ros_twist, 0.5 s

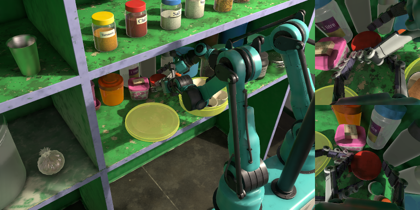R 696 49 62, 52 60 -61, 75 -66 0, 93. L 653 60 37, 79 -15 -59, -19 -98 0, 82. Camera -295 745 905, 63 -44 -64, -57 -82 -1

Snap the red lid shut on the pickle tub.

right_twist: {linear: {x: 0.001, y: 0.001, z: -0.001}, angular: {x: 0.00, y: 0.00, z: 0.00}}
right_gripper: {position: 0.080}
left_twist: {linear: {x: 0.029, y: -0.009, z: -0.021}, angular: {x: 0.00, y: 0.00, z: 0.00}}
left_gripper: {position: 0.067}
